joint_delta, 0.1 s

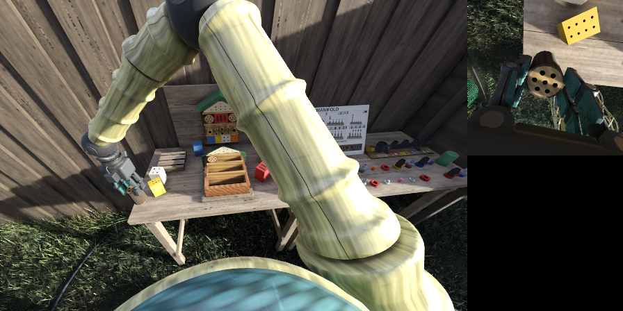R joints 132 -14 47 95 -35 -48 87, 611 270 144, -1 0 -100, -32 -95 0, 50. Torso joints 664. Base. Camera 131 -22 669, 72 -20 -67, -27 -96 0

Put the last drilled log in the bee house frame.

R525534521507503463481487 B500500500
